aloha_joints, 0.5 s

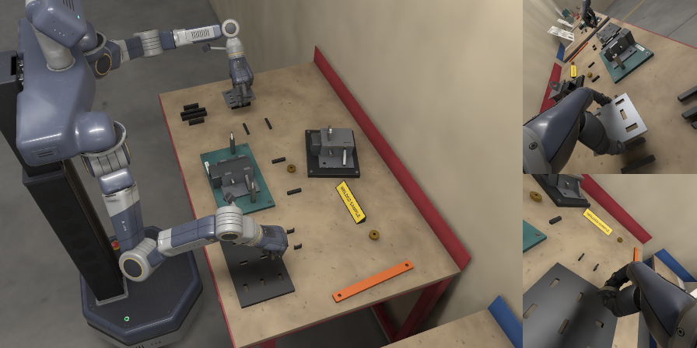R joints 80 36 -47 100 43 -87 -18, 439 -443 96, 0 0 -100, 100 -1 0, 3, tips 15 37 123, 24 55 126, 5 55 125, -10 41 57, -22 41 51. L joints 43 70 -69 58 98 -89 -79, 552 232 100, 0 0 -100, 0 100 0, 83, tips 14 1 124, 24 -97 127, 6 -96 125, -10 -43 56, -22 -42 51. Torso joints 580. Base. Camera 203 -1059 1197, 21 62 -76, 95 -32 0
[0.745, 1.215, -1.199, 1.008, 1.703, -1.545, -1.377, 0.86, 0.014, 0.001, 0.124, 0.024, -0.097, 0.127, 0.006, -0.096, 0.125, -0.010, -0.043, 0.056, -0.022, -0.042, 0.051, 1.403, 0.625, -0.817, 1.746, 0.753, -1.527, -0.320, 0.03, 0.015, 0.037, 0.123, 0.024, 0.055, 0.126, 0.005, 0.055, 0.125, -0.010, 0.041, 0.057, -0.022, 0.041, 0.051, 0.580, 0.000, 0.000, 0.000]

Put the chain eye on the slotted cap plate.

[0.602, 1.235, -1.199, 1.160, 1.683, -1.452, -1.100, 0.71, 0.016, -0.036, 0.121, 0.022, -0.086, 0.128, 0.006, -0.079, 0.124, -0.010, -0.043, 0.055, -0.021, -0.042, 0.051, 1.375, 0.500, -0.916, 2.097, 0.622, -1.696, -0.080, 0.00, 0.016, 0.050, 0.118, 0.022, 0.046, 0.122, 0.005, 0.048, 0.121, -0.010, 0.044, 0.055, -0.021, 0.041, 0.051, 0.581, 0.000, 0.000, 0.000]
